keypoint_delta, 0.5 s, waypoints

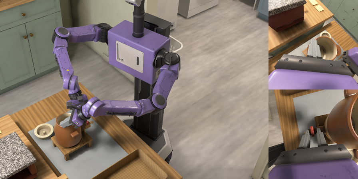R -230 1350 1278, 32 86 -40, -78 0 -63, 26. L -311 1258 1153, -77 64 7, 9 0 100, 0. Base. Camera 1498, 2 66 75, 100 -2 0

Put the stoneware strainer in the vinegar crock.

R465496568475498466460498491 L566447515504500540497500459 B500500500
